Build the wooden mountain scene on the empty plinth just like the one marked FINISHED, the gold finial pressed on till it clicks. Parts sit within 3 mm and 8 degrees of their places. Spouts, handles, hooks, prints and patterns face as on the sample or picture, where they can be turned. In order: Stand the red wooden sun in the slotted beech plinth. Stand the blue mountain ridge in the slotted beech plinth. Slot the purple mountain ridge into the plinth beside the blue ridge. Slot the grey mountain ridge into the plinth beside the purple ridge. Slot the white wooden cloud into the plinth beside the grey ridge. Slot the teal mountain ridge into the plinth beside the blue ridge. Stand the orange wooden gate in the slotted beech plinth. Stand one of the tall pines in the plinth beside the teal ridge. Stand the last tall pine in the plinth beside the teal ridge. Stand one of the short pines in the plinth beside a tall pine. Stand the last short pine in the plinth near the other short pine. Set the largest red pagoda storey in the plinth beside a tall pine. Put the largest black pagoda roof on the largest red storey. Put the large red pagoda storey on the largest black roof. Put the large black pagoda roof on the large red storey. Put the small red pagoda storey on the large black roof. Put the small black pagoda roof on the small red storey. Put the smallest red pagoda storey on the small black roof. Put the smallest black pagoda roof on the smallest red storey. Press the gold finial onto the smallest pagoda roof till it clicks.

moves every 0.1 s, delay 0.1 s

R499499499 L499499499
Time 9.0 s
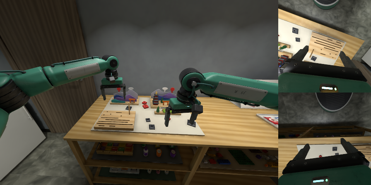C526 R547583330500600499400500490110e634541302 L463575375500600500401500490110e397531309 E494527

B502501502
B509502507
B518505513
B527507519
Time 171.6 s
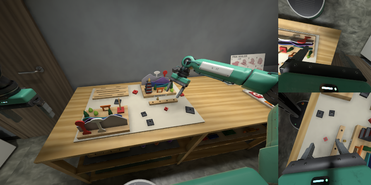C539 R561606369467590471433499574074e634552310 L396581307500600500401500484110e340547235 E491539

R548524492500479499500
R548526493500479500500
R546526493500480500500
R543526494500481499500e504504495
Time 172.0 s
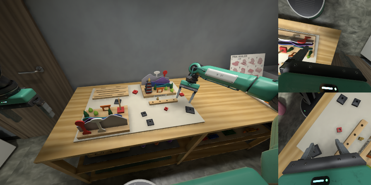C539 R582617366477590462413499550074e639557306 L396581307500600500401500484110e340547235 E491539

R538525494500483499500
R529522496501487500500
R521520496501490500500
R513515497500494499500
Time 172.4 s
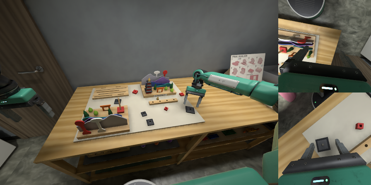C539 R596628364486590459405499531074e640559304 L396581307500600500401500484110e340547235 E491539

R506509499500498499500
R502504500
hold
hold
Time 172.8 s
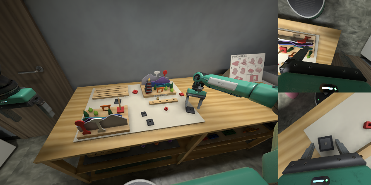C539 R597630364487590458404500529074e640560304 L396581307500600500401500484110e340547235 E491539

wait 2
R499503499
R498509499500499500500
R499513499
R500514499
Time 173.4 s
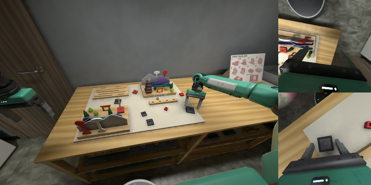C539 R597633364488590458404500528074e640561305 L396581307500600500401500484110e340547236 E491539

R500512499
R499508499
hold
hold
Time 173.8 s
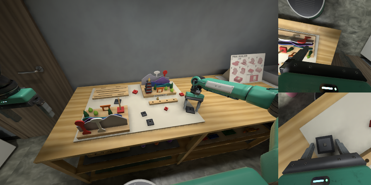C539 R597638364488590458404500528074e639563305 L396581307500600500401500484110e340547235 E491539

hold
hold
R500499499500500500473
hold
hold
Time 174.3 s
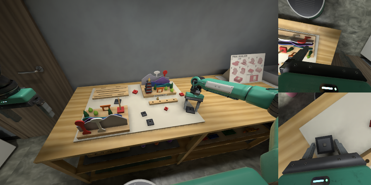C539 R597638364488590458404500528059e639563305 L396581307500600500401500484110e340547235 E491539

hold
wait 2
R498493499500501500500
R495486499
R485477499500504500500
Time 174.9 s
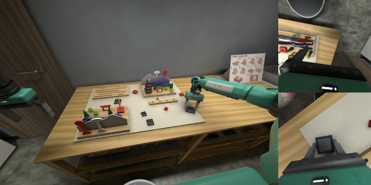C539 R596635364487590458404500529059e639562305 L396581307500600500401500484110e340547235 E491539

R473470498500507500500
R461469497500509500500e494489507
R454471496500511500500e492489509
R451474496500512501500e491491510
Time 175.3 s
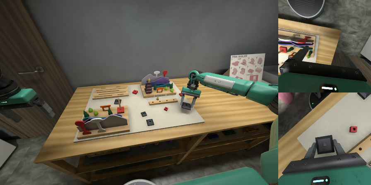C539 R580623363482590461409500541059e638558307 L396581307500600500401500484110e340547235 E491539

R450477496500512501500
R449478496500513500500
R448480496500513500500
R448480497500513501500e483490516
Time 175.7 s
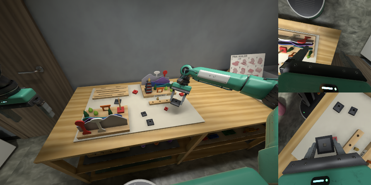C539 R558614362475590465418501558059e633555312 L396581307500600500401500484110e340547235 E491539

R448481497500513501500
R448483496500513501500
R447484496500513500500
R447484497500513500500
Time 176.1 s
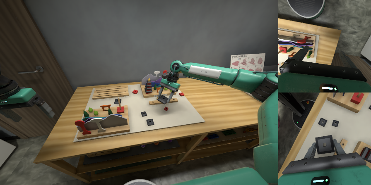C539 R535606361469590470431501573059e624551320 L396581307500600500401500484110e340547235 E491539

R447485497500513501500e474489518
R448487496500513501500e471487518
R447487496500514500500
R447488497500514500500
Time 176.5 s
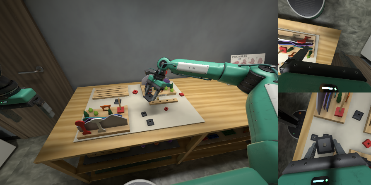C539 R511601360464590476448501585059e612546328 L396581307500600500401500484110e340547235 E491539

R447488498501513501500
R447489497501513501500e463487515
R448491497500514500500e461485513
R450493497500513500500e460488512
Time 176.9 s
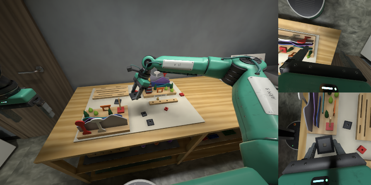C539 R488597359460590484466501594059e596540334 L396581307500600500401500484110e340547235 E491539

R452495497501512501500e461491510
R460499497501510501500e467492507
R471502498500508500500
R483504499500505500500
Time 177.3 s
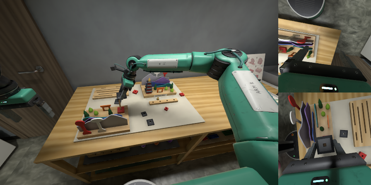C539 R470596358458590491481501598059e581536337 L396581307500600500401500484110e340547235 E491539

R493505499
R498503499500501501500
hold
hold
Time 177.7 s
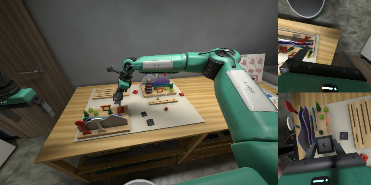C539 R467598358457590492483501599059e579536338 L396581307500600500401500484110e340547235 E491539

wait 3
R502499500
hold
R502499499
hold
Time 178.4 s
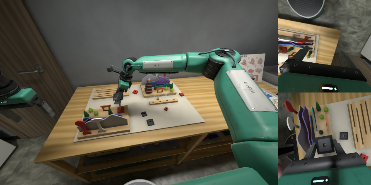C539 R467598358458590492483501599059e579536338 L396581307500600500401500484110e340547235 E491539

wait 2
R501500500
R501501500
R501502500
R501502499
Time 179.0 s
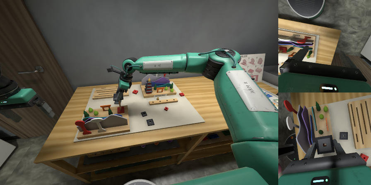C539 R467599359458590492483501599059e579537338 L396581307500600500401500484110e340547235 E491539

R501502499
R501502499
R501502499
R502502499
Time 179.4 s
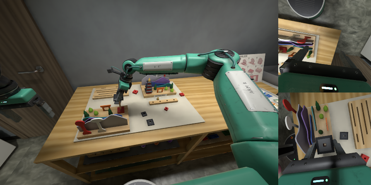C539 R467600359458590492483501599059e579537338 L396581307500600500401500484110e340547235 E491539

R502502499
R501503499
R501503499
R501503499
